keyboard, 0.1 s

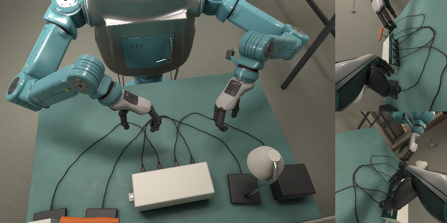R -69 602 305, 0 97 -23, 100 0 1, 60, tips 15 10 125, 21 84 126, 4 85 125. L 194 605 329, 23 94 -24, 72 0 69, 40, tips 15 -19 124, 21 -75 126, 4 -74 126. Base. Camera 1542, 2 86 51, 100 -2 0

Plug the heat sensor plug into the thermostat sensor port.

R> w1 L> x1
